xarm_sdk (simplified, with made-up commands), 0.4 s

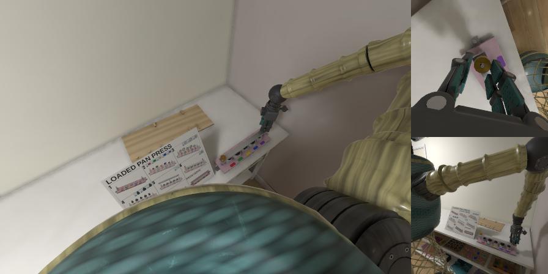R 584 -561 100, 0 -1 -100, -88 48 0, 34. Base. Head -20 54. Camera 120 -33 856, 55 -20 -81, -34 -94 0
arm.set_servo_cartesian([583.9, -561.1, 99.9, -179.9, -0.5, -118.9])
arm.set_gripper_position(261)
base.move(0.0, 0.0, 0.0)
head.move(-20.1, 54.3)

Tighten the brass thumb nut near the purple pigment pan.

arm.set_servo_cartesian([575.9, -568.7, 99.4, -179.8, -0.2, -119.0])
arm.set_gripper_position(260)
base.move(0.3, 0.0, 0.1)
head.move(-20.2, 54.3)
